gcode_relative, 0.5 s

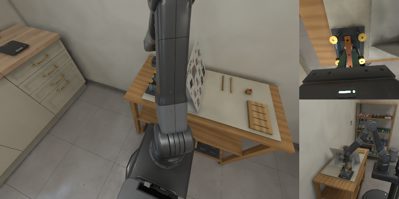R 478 171 148, 0 0 -100, -2 -100 0, 15. Base. Camera -102 27 728, 53 20 -82, 35 -94 0

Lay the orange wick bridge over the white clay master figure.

G91 G1 X0.0 Y0.7 Z-7.7 A0.0 B0.0 C0.0 S0.0
